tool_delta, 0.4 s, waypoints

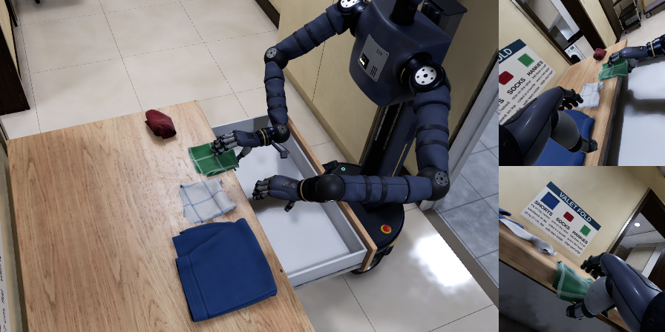R -7 1245 1160, -73 62 -30, -57 -79 -24, 80, tips 15 -1 124, 21 94 126, 4 94 125, -12 95 121, -27 95 107. L 143 1113 880, -23 97 12, 86 26 -45, 80, tips 15 1 124, 21 -94 125, 4 -94 126, -12 -95 121, -27 -94 107. Base. Camera 2046, 5 74 67, 100 -6 0

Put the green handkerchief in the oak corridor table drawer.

R500501498500500500479t500513500i500489500m500488500r500487500l500489502 L500500500500500500499t500500500m500500500r500501500l500498500 B500500500
